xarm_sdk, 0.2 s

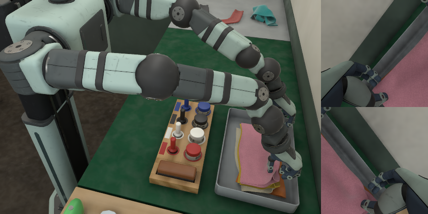R 683 -139 62, -14 0 -99, 99 -3 -14, 23, tips 13 22 104, 20 58 105, 5 58 105, -8 35 53. L 691 50 61, -14 0 -99, -99 2 14, 23, tips 13 -22 104, 20 -58 105, 5 -58 105, -8 -35 53. Base. Camera 488 -640 681, -19 73 -66, 97 25 -1
right.set_servo_cartesian([682.9, -139.0, 62.2, -172.2, 0.5, 88.1])
right.set_gripper_position(246)
right.move_thumb(12.6, 22.0, 104.3)
right.move_index(19.8, 58.1, 105.3)
right.move_middle(5.2, 57.9, 104.9)
right.move_ring(-8.3, 34.7, 52.8)
left.set_servo_cartesian([690.9, 50.0, 60.5, 172.2, 0.0, -91.2])
left.set_gripper_position(243)
left.move_thumb(12.7, -22.5, 104.3)
left.move_index(20.1, -57.7, 105.1)
left.move_middle(5.1, -58.5, 104.8)
left.move_ring(-8.5, -34.7, 52.8)
base.move(0.0, 0.0, 0.0)

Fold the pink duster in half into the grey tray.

right.set_servo_cartesian([687.6, -138.4, 62.5, -172.1, 0.5, 88.2])
right.set_gripper_position(302)
right.move_thumb(12.6, 18.9, 104.2)
right.move_index(19.9, 59.8, 105.4)
right.move_middle(5.0, 60.6, 105.0)
right.move_ring(-8.3, 33.6, 55.7)
left.set_servo_cartesian([696.3, 49.8, 60.7, 172.2, 0.0, -91.2])
left.set_gripper_position(306)
left.move_thumb(12.8, -18.7, 104.1)
left.move_index(20.0, -60.2, 105.0)
left.move_middle(5.1, -59.4, 104.9)
left.move_ring(-8.4, -33.5, 55.7)
base.move(0.0, 0.1, 0.0)
